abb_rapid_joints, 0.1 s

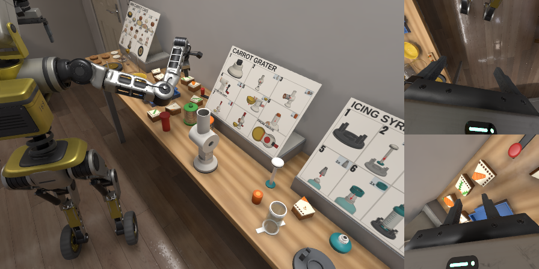R joints -27 64 55 90 67 -84 -110, 340 -653 977, 46 -15 -88, -89 1 -46, 46. L joints 125 14 -84 91 -55 102 -97, 342 -1 1195, 0 0 -100, 0 100 0, 110. Torso joints 410. Base. Camera -823 -462 1558, 72 -18 -67, -24 -97 0
T_ROB_R: MoveAbsJ [-27.3,63.8,55.4,89.6,67.0,-84.4,-110.5], vmax, fine, tool0;
T_ROB_R: g_MoveTo 46.2;
T_ROB_L: MoveAbsJ [124.7,13.8,-84.1,91.0,-55.3,102.0,-97.1], vmax, fine, tool0;
T_ROB_L: g_MoveTo 110.0;
Set_torso [409.6];
Set_base [0.0,0.0,0.0];

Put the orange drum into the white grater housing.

T_ROB_R: MoveAbsJ [-29.3,65.3,58.6,84.2,62.4,-91.3,-103.0], vmax, fine, tool0;
